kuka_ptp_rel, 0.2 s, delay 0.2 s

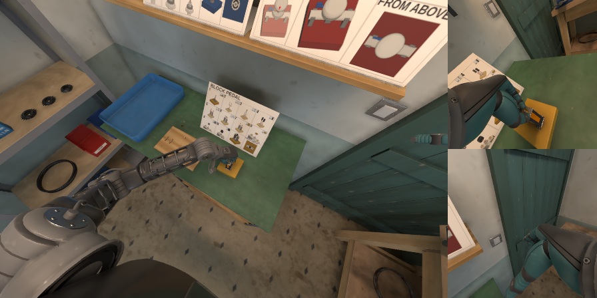R joints 113 61 -84 121 -115 98 -55, 539 -258 612, 49 29 -82, 50 -87 0, 96, tips 15 -12 123, 21 106 124, 4 106 125, -13 107 122. L joints 8 37 -32 112 35 -60 0, 464 148 138, 0 0 -100, -78 62 0, 2, tips 16 -34 124, 16 -58 124, 7 -43 72, -10 -40 64. Torso joints 523. Base. Head 31 64. Camera 213 31 846, 38 22 -90, 51 -86 0

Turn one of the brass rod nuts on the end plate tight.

L: PTP_REL {A1 7.02, A2 3.74, A3 -4.49, A4 -5.47, A5 19.63, A6 1.05, A7 -23.49}
L: GRIP(0.0)
L: SET_middle({middle_x 0.1, middle_y 0.0, middle_z -3.0})
L: SET_ring({ring_x -0.1, ring_y -1.2, ring_z -2.3})
